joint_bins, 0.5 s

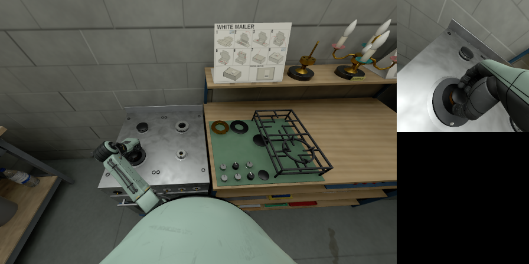R joints -47 22 96 -30 -94 46, 552 371 915, 1 -1 -100, 99 -14 1, 41, tips 20 23 149, 32 84 150, 8 83 150, -13 52 67. Torso joints 665. Base. Head -1 50. Camera 107 -1 1641, 64 -1 -77, -2 -100 0

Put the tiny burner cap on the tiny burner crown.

138 122 167 132 105 102 118 128 123 128 127 135 128 128 136 128 128 125 135 128 128 128 128 128 128
